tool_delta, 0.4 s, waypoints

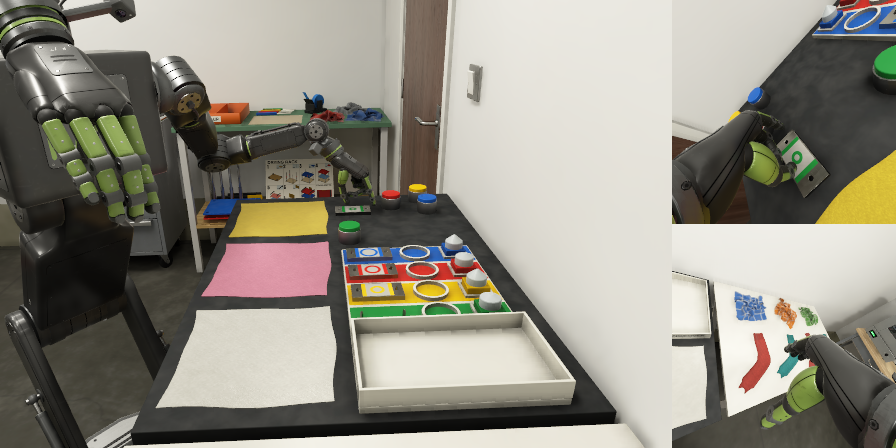R -220 144 440, 0 100 0, 77 0 -64, 96, tips 15 -12 123, 21 106 124, 4 106 125, -13 107 122, -28 104 102. L 45 460 1276, 2 100 0, -98 2 20, 26, tips 14 -26 124, 21 -102 125, 6 -31 103, -10 -40 66, -21 -39 60. Base. Camera 494, -1 38 92, 100 2 0

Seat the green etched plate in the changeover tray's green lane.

R500500500500500500500 L497502498500501533499t500499500i500500500m500501495r500500500l500500500 B500500500
